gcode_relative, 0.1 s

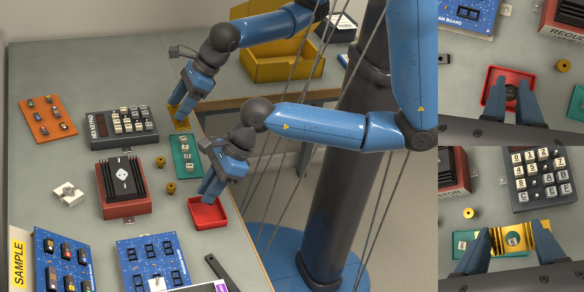R 345 -148 111, 50 0 -87, -1 -100 0, 58. L 344 136 72, 44 2 -90, 5 -100 0, 18. Base. Camera 633 949 895, -28 -73 -62, -95 29 8

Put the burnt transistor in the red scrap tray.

T1 G91 G1 X0.0 Y0.0 Z0.0 A0.0 B0.0 C0.0 S40.4
T2 G91 G1 X0.2 Y-0.9 Z-5.3 A0.0 B0.0 C0.0 S0.1
